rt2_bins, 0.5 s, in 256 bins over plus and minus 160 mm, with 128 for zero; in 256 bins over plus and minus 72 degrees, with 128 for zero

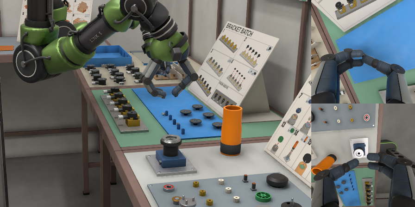R 332 -400 991, -1 0 -100, -100 -2 1, 17, tips 0 -17 129, 12 16 130, -12 16 131. L 513 279 879, 40 7 -91, -48 -84 -27, 0, tips 0 6 129, 12 -8 131, -12 -6 130. Base. Camera 13 -1514 1311, 24 93 -28, 97 -25 2

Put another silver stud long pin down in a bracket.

0 128 128 128 128 128 128 221 128 128 128 128 128 128 128 128 128 73 119 132 176 144 51 255 128 128 128 128 128 128 128 128 128 128 128 128
